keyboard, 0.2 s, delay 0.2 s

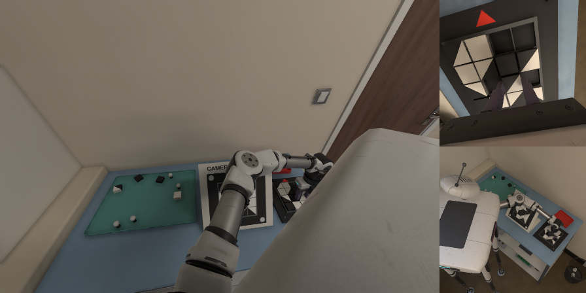R 402 627 428, 0 100 0, 99 0 12, 35. Base. Head -40 37. Camera 664, 0 60 80, 100 0 0

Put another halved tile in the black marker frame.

> z12
